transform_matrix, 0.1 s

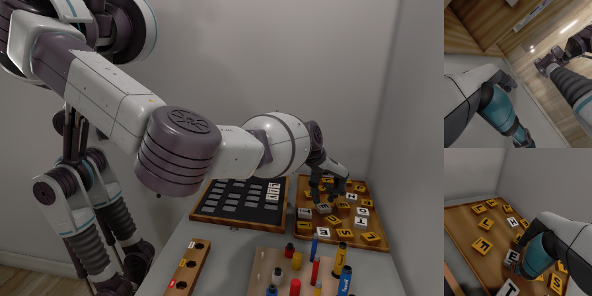R 727 65 874, -4 9 -99, 91 41 0, 13, tips 21 35 153, 23 82 155, 9 54 92. L 62 233 768, -77 10 -63, -63 -2 78, 119, tips 21 14 152, 30 -130 154, 6 -130 154. Base. Camera 603 -848 1374, -20 91 -36, 98 22 1
right matrix: -0.404 0.914 -0.043 0.727 0.909 0.406 0.094 0.065 0.103 -0.001 -0.995 0.874; gripper: 0.013; thumb: 0.021 0.035 0.153; index: 0.023 0.082 0.155; middle: 0.009 0.054 0.092
left matrix: -0.068 -0.630 -0.774 0.062 -0.995 -0.017 0.101 0.233 -0.077 0.776 -0.626 0.768; gripper: 0.119; thumb: 0.021 0.014 0.152; index: 0.030 -0.130 0.154; middle: 0.006 -0.130 0.154
base: 0.000 0.000 0.000

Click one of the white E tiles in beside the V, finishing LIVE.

right matrix: -0.403 0.914 -0.042 0.727 0.909 0.405 0.095 0.066 0.104 0.000 -0.995 0.873
left matrix: -0.068 -0.630 -0.774 0.061 -0.995 -0.017 0.101 0.233 -0.077 0.777 -0.625 0.768; thumb: 0.021 0.013 0.152
